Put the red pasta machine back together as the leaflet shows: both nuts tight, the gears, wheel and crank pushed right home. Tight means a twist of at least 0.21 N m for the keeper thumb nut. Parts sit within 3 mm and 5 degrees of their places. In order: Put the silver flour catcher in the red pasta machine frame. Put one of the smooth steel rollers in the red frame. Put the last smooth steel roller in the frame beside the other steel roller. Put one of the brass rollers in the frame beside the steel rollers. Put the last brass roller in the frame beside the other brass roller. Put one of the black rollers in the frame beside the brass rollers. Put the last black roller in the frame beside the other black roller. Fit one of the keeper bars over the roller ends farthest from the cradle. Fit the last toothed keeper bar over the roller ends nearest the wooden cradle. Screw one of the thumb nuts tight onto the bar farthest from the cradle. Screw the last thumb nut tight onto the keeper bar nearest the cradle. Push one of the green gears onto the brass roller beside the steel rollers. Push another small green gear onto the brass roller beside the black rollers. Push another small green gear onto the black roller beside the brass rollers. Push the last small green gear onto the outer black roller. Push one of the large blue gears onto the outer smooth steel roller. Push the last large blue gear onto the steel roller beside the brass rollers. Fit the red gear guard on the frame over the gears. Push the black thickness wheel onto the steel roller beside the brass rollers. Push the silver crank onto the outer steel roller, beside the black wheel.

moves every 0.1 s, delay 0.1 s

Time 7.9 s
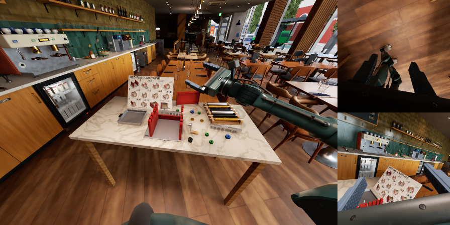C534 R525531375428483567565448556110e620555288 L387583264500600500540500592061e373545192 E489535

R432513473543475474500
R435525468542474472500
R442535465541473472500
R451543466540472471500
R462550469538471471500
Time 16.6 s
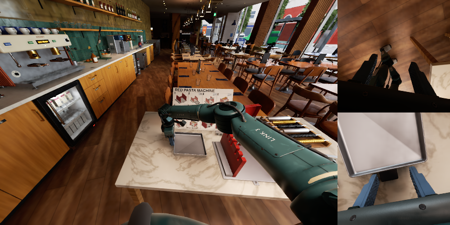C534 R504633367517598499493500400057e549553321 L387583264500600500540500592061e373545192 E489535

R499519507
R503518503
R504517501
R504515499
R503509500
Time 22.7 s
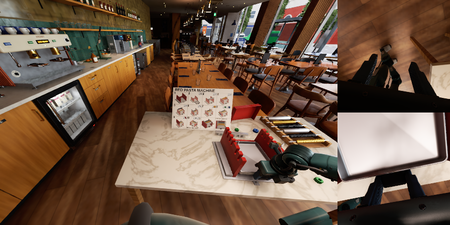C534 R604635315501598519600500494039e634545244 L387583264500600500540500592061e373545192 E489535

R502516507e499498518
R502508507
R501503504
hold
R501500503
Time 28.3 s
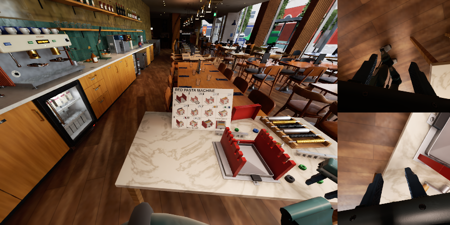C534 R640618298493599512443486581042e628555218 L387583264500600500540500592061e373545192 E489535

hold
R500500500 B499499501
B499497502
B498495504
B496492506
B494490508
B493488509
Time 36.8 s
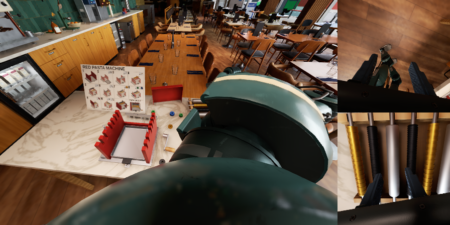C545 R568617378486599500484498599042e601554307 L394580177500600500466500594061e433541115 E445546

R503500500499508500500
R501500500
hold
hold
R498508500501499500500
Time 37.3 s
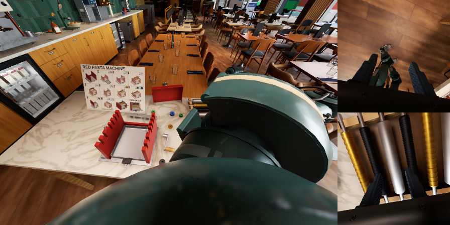C545 R570617378486599500499500600042e601554307 L394580177500600500466500594061e433541115 E445546

R495516499502499500500
R493520499
R493522499502500501497e498509499
R495521499e498510499
R497520499
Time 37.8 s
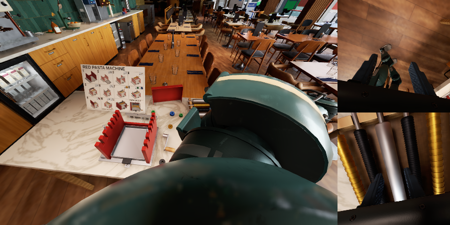C545 R567627378485599502498497600039e600556307 L394580177500600500466500594061e433541115 E445546

R497517500
R498514501
R499508501
hold
hold
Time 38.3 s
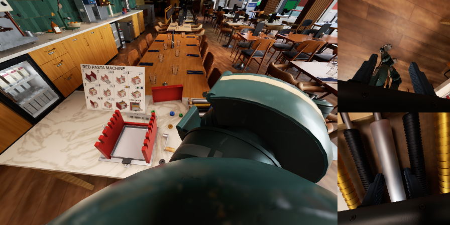C545 R566634378485599503498497600039e599558308 L394579177500600500466500594061e433541115 E445546

R500500500500500500460
hold
hold
R500499500
R500497500
R500489500
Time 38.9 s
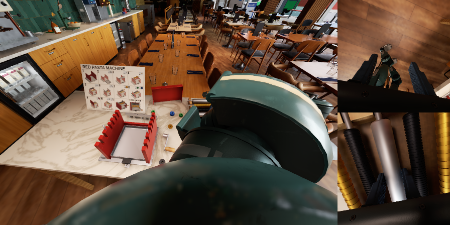C545 R566634378485599502498497600030e599558308 L394579177500600500466500594061e433541115 E445546

R499477500501499500500e503496495
R497469499501494500500e503494496
R494464498502487500500e504490496
R490462496504474500500e504490496
R486462493505461500500e504489496
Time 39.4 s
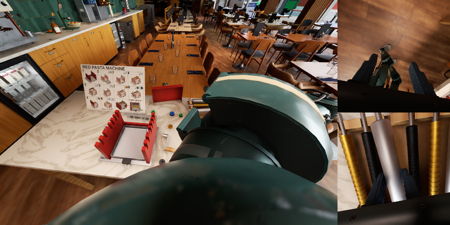C545 R564620377485599503484495599030e601555306 L394579177500600500466500594061e433541115 E445546

R484461491506455500500e503490497
R483460491506454500500e502491499
R483460491506453500500e501492501
R482461492506453501500e500494503
R481463491506453501500e499494505
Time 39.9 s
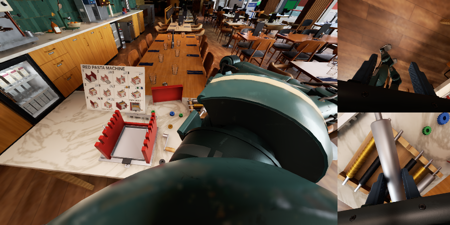C545 R556600372485599503415486551030e602550305 L394580177500600500466500594061e433541115 E445546

R480466489506453500500e500495504
R477471487506453500500e498498507
R474477486506453500500e497498509
R471484485507453500500e496498510
R468489482506453500500e496498511
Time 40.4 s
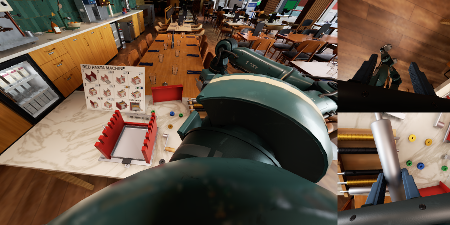C545 R545586366485599503405487473030e601548308 L394579177500600500466500594061e433541115 E445546

R465493480506453500500e495498513
R464497480506454500500e494498515
R463498479506454500500e492498518
R463498479506453500500e488498522
R463498479506453500500e485496525
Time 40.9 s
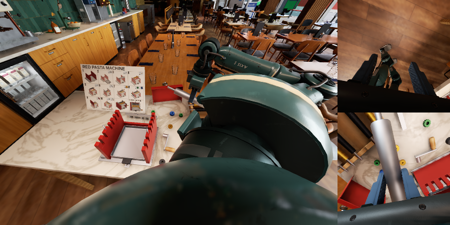C545 R524584353486599503469498405030e598546316 L394579177500600500466500594061e433541115 E445546

R463498480506453500500e483493527
R463498479505453500500e480492529
R463497479506454500500e478491530
R463497480506454500500e472489532
R463498479506453499500
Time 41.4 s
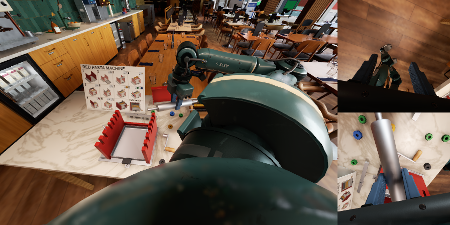C545 R506584343485599503547509412030e588543331 L394580177500600500466500594061e433541115 E445546

R463498479506453499500
R463498480506453500500
R463497480506454500500
R463497480506454499500e453487525
R463499479506454499500e449485521
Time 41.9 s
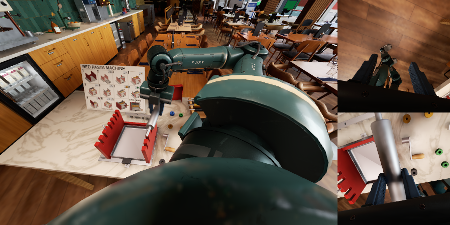C545 R484584330485599503598515491030e567536348 L394579177500600500466500594061e433541115 E445546

R463500480506453499500
R465503480506453499500
R465507480506453499500
R466511481506454499500
R467513481506454499500e454498503
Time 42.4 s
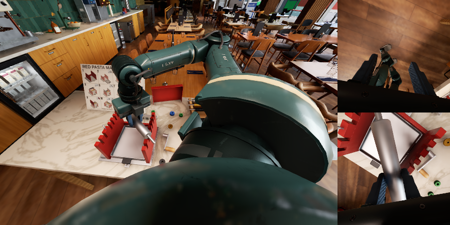C545 R467586320486599503574509566030e540531357 L394579177500600500466500594061e433541115 E445546

R470514483505457500500e460500500
R475515486504464500500e465502497
R485515491503477499500e477504498
R494514496502489500500e488505498
R499508499e498503500
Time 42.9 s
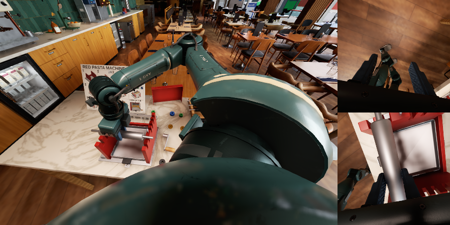C545 R452596311486599502512499599030e519532357 L394580177500600500466500594061e434541115 E445546

Re500501500
hold
hold
R501500493499499499500
R501502486498498498500
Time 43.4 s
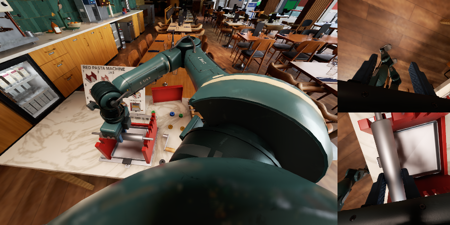C545 R452598311485599503511499599030e518534357 L394580177500600500466500594061e434541115 E445546

R501504489498498497500
R500505496
R498503500500500499500
R496500501
R495498501
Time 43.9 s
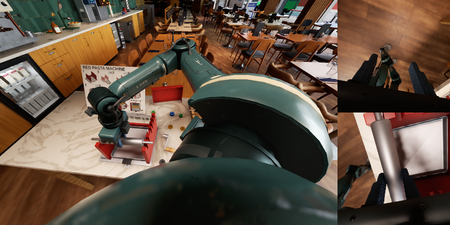C545 R452601307489599500509501600030e514535356 L394580177500600500466500594061e434541115 E445546

R495498500
R496500500500500503500
R497502500500500506500
R499502500
R501501500
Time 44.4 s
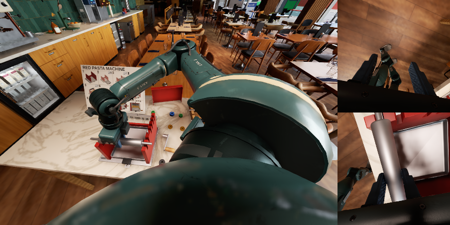C545 R451603308485599500509501600030e514536356 L394580177500600500466500594061e433541115 E445546

R501502500500500501500
R501505500
R501508500
R500509499
R500511500
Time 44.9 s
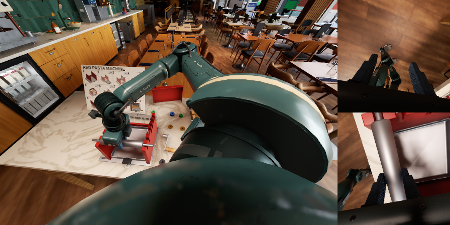C545 R451606307484599500509502600030e516538357 L394580177500600500466500594061e434541115 E445546

R500511500
R500509500
R501507500
R500505500
R500502500
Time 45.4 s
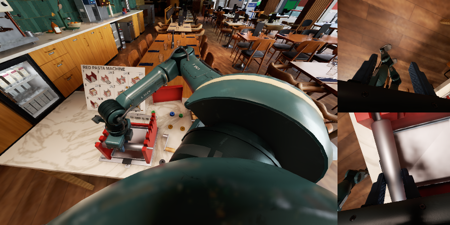C545 R451612307484599500509502600030e515541356 L394580177500600500466500594061e434541115 E445546

R500500500
hold
hold
R501501500501500499510
R501501500501500499507
R500501500
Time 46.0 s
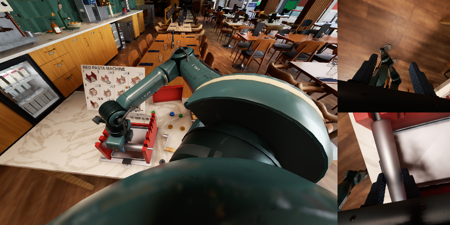C545 R451613307483599501510501600036e514542356 L394580177500600500466500594061e434541115 E445546

hold
R500495500e500493501
R500486500
R500475500499500500500
R501467500
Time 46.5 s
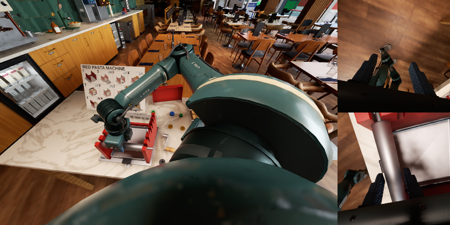C545 R451611307484599501509501600037e514539356 L394580177500600500466500594061e433541115 E445546

R508467508499506499500
R521472520498517498500
R534479531497526498500
R541486537496531497500
R544491539496533496500
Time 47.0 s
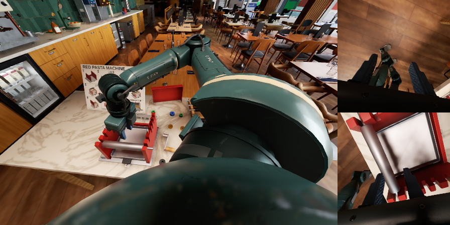C545 R457595313485599501526503597037e529533358 L394580177500600500466500594061e434541115 E445546

R545495539497533496500
R545498540498532497503
R545500541498533497500
R545500541498533496500
R545500540498533496500
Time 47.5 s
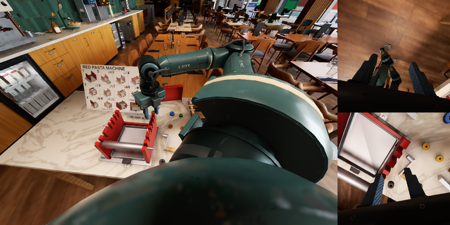C545 R483591338491600501580506559040e561536351 L394579177500600500466500594061e433541115 E445546

R544500540499533496500
R545501540499533496500
R544502540500533496500e524507480
R544504540501533496500e520507482
R543507540501534496500e515506486
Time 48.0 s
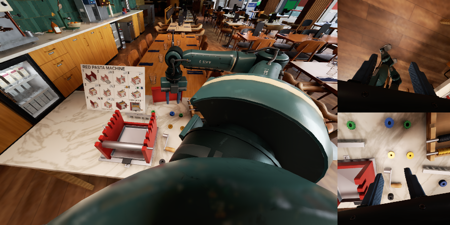C545 R504592358497600500600503507040e580539339 L394579177500600500466500594061e433541115 E445546

R543512539502534496500e512504488
R543517538503533496500
R542520538503533496500
R541523538504533496500
R540524537504533496500
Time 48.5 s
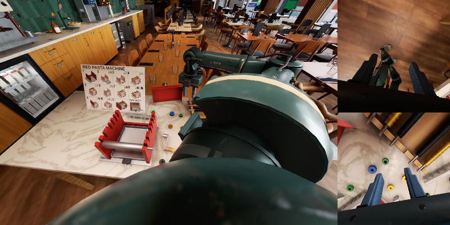C545 R530599382504600501581497441040e586541334 L394580177500600500466500594061e433541115 E445546

R540524537504533496500
R540524537504533496500e490501509
R538523536504531496500e487502512
R536521534504529497500
R530517529504524497503
